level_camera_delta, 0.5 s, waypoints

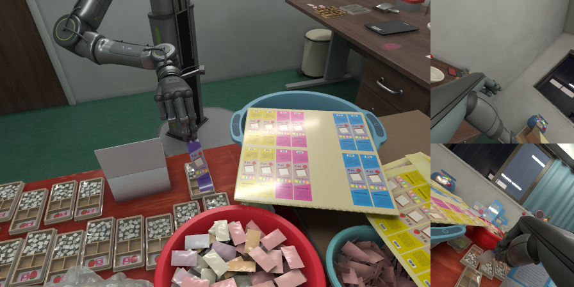R -91 449 599, 14 79 -60, 19 -61 -77, 0, tips 18 48 149, 29 60 149, 8 60 149, -12 51 67, -26 50 61. L 641 260 1380, -6 12 -99, -99 11 7, 114, tips 18 13 147, 25 -124 148, 5 -124 149, -15 -125 145, -33 -123 122. Camera 601, -4 63 78, 100 6 0

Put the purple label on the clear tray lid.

R490562540500499500500t501518494i497491496m499492496r499500500l500500500 L500500500500500500500
